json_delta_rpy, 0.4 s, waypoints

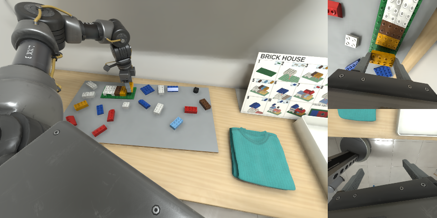R 312 -409 284, 0 0 -100, 61 -79 0, 110. L 521 518 73, 0 0 -100, 83 56 0, 62. Base. Head 32 51. Camera 114 41 606, 53 33 -78, 53 -85 0

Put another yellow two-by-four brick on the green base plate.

{"right": {"position": {"x": 0.2, "y": -0.3, "z": -0.5}}, "left": {"position": {"x": -2.9, "y": 7.8, "z": -9.7}, "rotation": {"roll": 0.0, "pitch": 0.1, "yaw": -5.3}, "grip": 0.48}}
